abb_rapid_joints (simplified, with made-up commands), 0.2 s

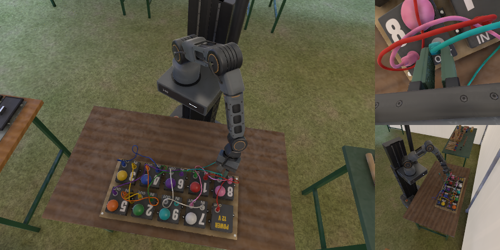R joints -60 53 99 109 -25 -61, 379 411 80, 49 6 -87, 12 -99 0, 13. Torso joints 563. Base. Camera 785 444 1058, -46 -27 -84, -54 84 3
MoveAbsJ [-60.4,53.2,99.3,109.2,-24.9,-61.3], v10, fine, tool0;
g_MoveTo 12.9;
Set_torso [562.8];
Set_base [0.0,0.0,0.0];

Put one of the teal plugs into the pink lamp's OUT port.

MoveAbsJ [-60.4,54.5,98.6,107.8,-24.7,-59.7], v40, fine, tool0;
g_MoveTo 0.0;
